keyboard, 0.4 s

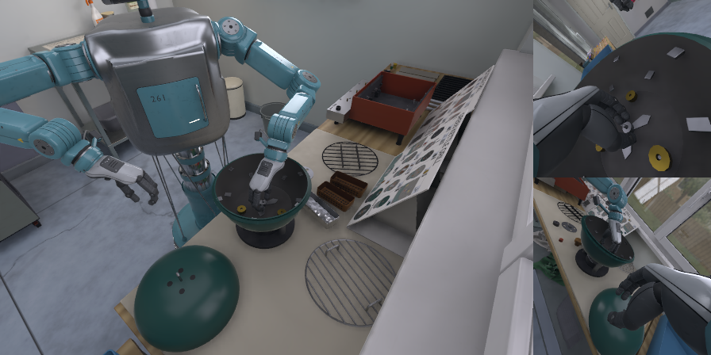R -339 489 461, 10 99 -2, 98 -10 -20, 33, tips 15 23 124, 23 71 125, 7 71 125. L -42 592 529, 1 100 0, 51 0 86, 26, tips 15 -25 124, 24 -66 125, 6 -67 125. Base. Camera 1492, -4 68 73, 100 5 0

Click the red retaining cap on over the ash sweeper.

R> x1 L> r2 z6 thumb 0 -2 0
